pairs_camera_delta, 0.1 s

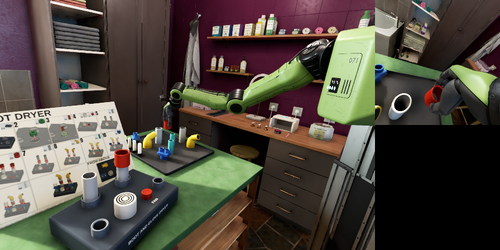R -109 -11 1131, -8 95 30, -36 -30 88, 36, tips 15 21 124, 24 71 125, 6 72 125, -10 40 59. Base. Camera 431, 7 -95 -30

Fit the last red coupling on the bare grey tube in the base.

position x=-7 y=-30 z=-37 rotation rx=+0.1 ry=-2.6 rz=-1.2 grip=-15 thumb thumb_x=+2 thumb_y=+27 thumb_z=-8 index index_x=-2 index_y=-13 index_z=-3 middle middle_x=-1 middle_y=-14 middle_z=-5 ring ring_x=+0 ring_y=+1 ring_z=-2 | base forward=+0 left=+0 turn_left=+0.0
